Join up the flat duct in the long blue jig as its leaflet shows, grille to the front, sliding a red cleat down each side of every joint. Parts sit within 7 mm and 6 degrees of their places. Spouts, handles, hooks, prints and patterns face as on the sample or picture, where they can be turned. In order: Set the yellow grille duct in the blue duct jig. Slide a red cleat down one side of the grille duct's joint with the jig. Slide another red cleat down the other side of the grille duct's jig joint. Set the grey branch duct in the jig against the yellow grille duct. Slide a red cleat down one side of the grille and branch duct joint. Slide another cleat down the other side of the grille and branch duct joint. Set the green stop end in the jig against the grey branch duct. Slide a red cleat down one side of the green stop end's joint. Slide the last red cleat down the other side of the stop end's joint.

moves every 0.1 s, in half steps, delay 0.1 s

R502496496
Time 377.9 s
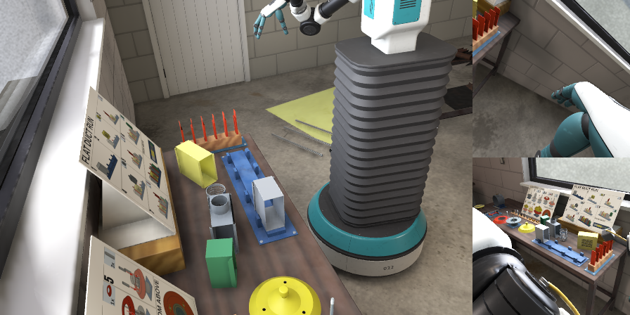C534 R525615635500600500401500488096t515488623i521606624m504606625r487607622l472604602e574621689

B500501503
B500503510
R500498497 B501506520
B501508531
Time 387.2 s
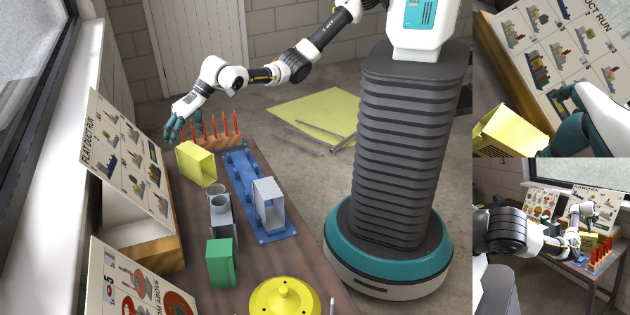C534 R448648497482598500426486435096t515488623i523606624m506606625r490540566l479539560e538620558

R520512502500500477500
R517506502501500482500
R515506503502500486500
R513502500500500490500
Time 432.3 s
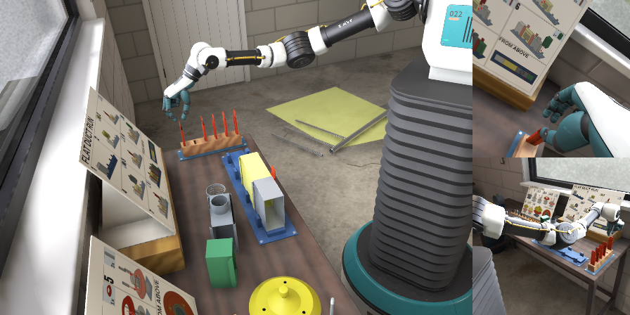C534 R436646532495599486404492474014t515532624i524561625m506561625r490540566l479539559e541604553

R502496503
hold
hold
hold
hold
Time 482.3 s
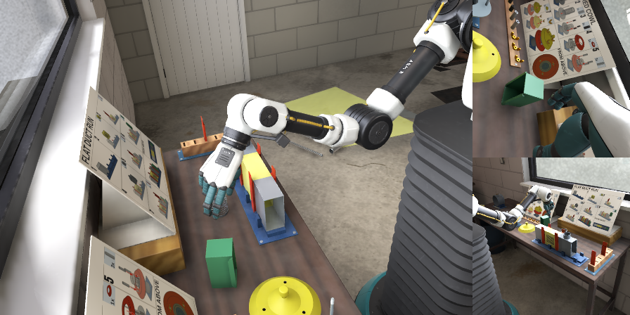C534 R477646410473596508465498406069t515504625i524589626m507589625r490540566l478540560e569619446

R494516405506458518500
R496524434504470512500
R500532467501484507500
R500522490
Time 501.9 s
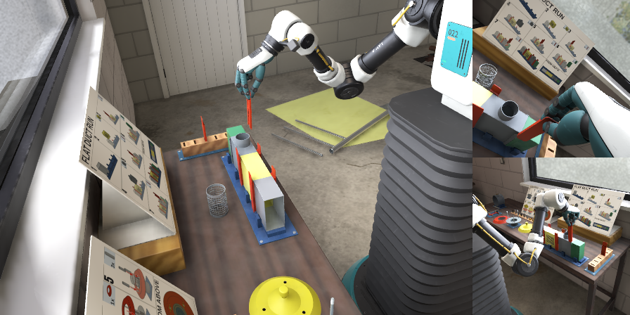C534 R498622510485599496405484474000t515542624i523552626m505552624r490543556l478542551e581633543

R499522498497504500500
R498520497
R492514493i494477488m500485492
R487506493
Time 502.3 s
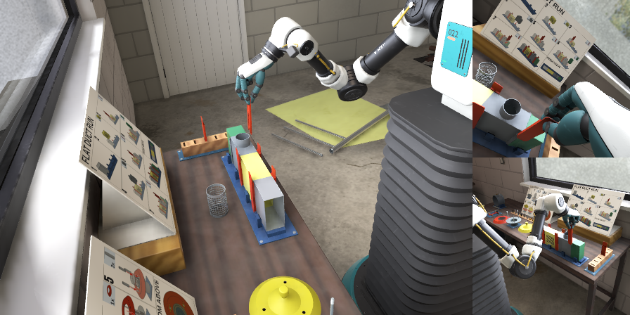C534 R498627510485599495404484476000t515542624i523552626m505553625r490543556l478542551e583635542

R487502493
R491500495
R495506497
R499512498
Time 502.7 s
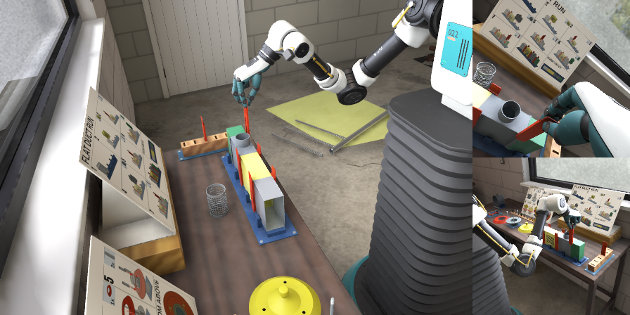C534 R495628509485599495404484476000t515542624i524552626m506553625r490543556l478542551e582636538

R502516499
R503516498
R503518498
R502522499
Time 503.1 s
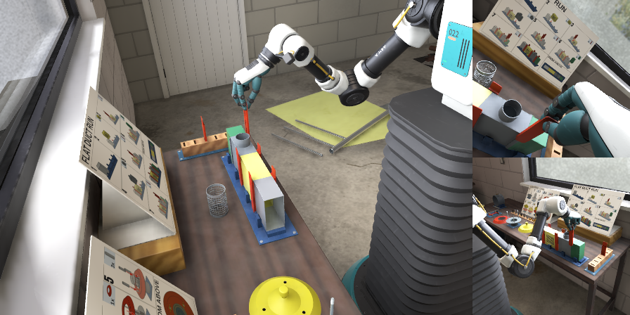C534 R495631509484599495404484476000t515543624i524552626m506553625r490543556l478542551e584637538

R500520500
hold
hold
hold
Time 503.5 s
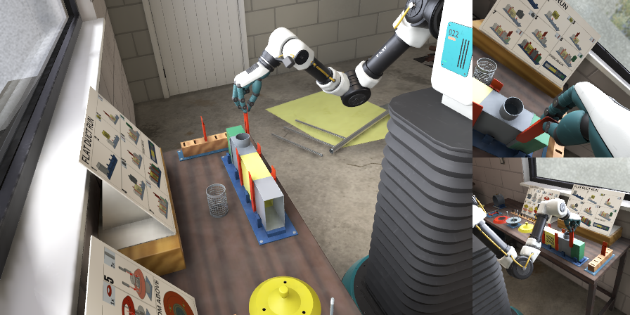C534 R495633509485599495404484476000t515543624i524552626m506553625r490543556l478542551e585638538

R500512497499504498500
R500524497499508496500i493476487m499484491
R499540498502506493500
R498548497504502492500
R498556497502498493500
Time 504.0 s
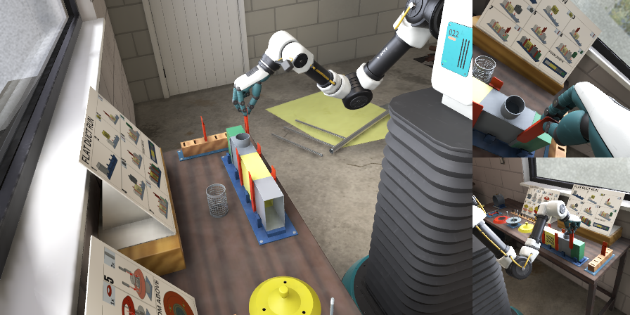C534 R495637509487599496403486479000t515543624i524552626m505553625r490543556l478542551e586640534

R499558498501498494500
R502558499
R503554500
R503546498500498500500
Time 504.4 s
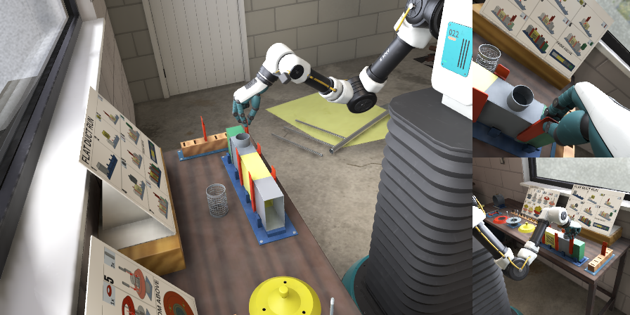C534 R494648509489599496403489478000t515543624i524552626m505553625r490543556l478542551e590643533

R502536499
R502522499
R502512499
hold
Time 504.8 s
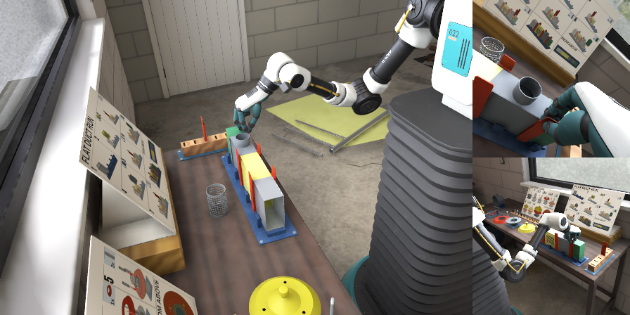C534 R494652509488599496403488477000t515542624i524551626m505553625r490543556l478542551e592644533

hold
R502508499t503521491i496487495m500492496
R502504499t500501500i500500501m500499500
R502500499t500498500i500502500m500502500
R502494499500500497500t500496500i502507501m500504500
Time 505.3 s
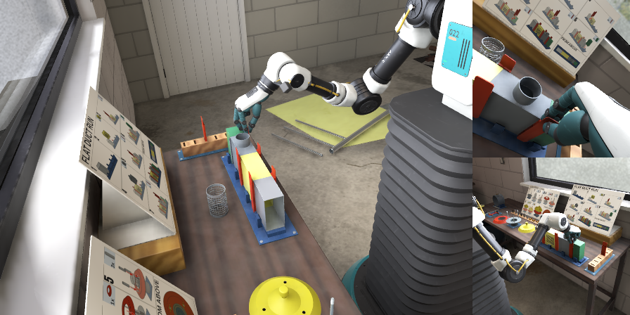C534 R494652509489599496403488478000t514540624i524553626m505554625r490543556l478542551e592643533

R502478499t500492499i501509499m500509500r500499502l500499501
R502462499t501491499i501511498m501508500r500500504l501497503
R503468498t501494500i500509499m501503500r500499504l500499504
R503484498t501498501i500503500r500497504l500499503
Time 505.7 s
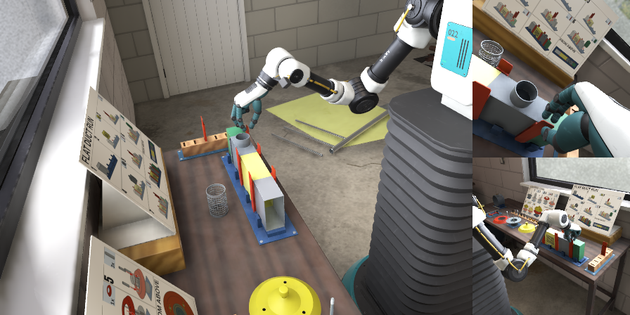C534 R494647509490599496403489478016t515532623i524562625m505562625r490543559l478540553e589642534

Rr500497504l501499505
Rr500499505
Rt500501500l501500504
Ri500499500m501500500r500500502
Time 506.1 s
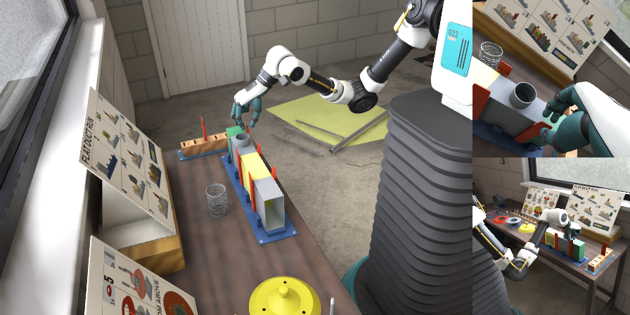C534 R494647509490599496403489477015t515532624i524562626m506561625r490540565l479539559e589642534

Rr500500501
hold
R500496500
hold
hold
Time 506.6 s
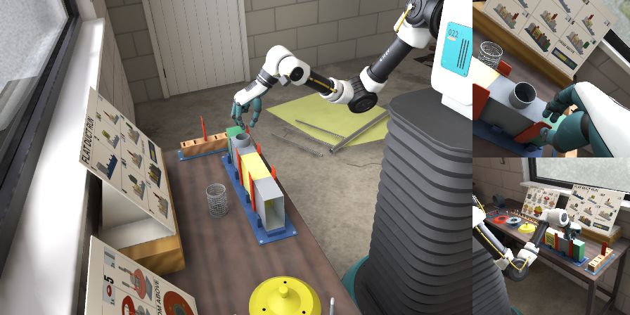C534 R494647509490599496403489477014t515532624i524561626m507561625r490540566l479539560e589642534

R503498498
hold
R502486499
R498468501
R483458514
R455464533496500498500
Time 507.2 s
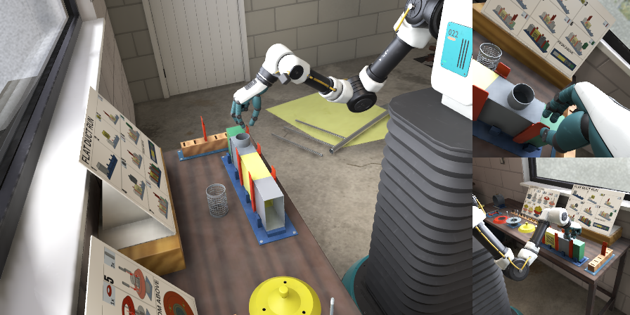C534 R494644510490599496403489477014t515532624i524561626m507561625r490540566l479539560e586640535

R429480551495498497500
R413498561493498498500
R408510565493498498500
R410516566493498498500
